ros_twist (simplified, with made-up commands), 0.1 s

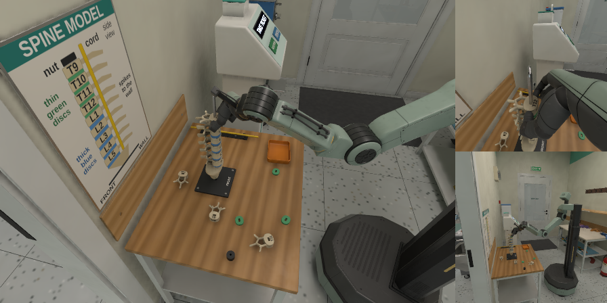R 745 388 316, 56 22 -80, 39 -92 1, 23, tips 22 28 129, 22 85 130, 8 54 76, -14 51 67. Base. Camera 319 886 825, 43 -57 -71, -80 -59 -1

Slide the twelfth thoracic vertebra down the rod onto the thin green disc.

twist: {linear: {x: 0.002, y: 0.006, z: -0.020}, angular: {x: 0.00, y: 0.00, z: 0.00}}
gripper: {position: 0.008}
thumb: {thumb_x: 0.000, thumb_y: -0.040, thumb_z: 0.020}
index: {index_x: -0.010, index_y: 0.030, index_z: 0.010}
middle: {middle_x: 0.000, middle_y: 0.000, middle_z: 0.000}
ring: {ring_x: 0.000, ring_y: 0.000, ring_z: 0.000}
cmd_vel: {linear: {x: 0.000, y: 0.000}, angular: {z: 0.00}}
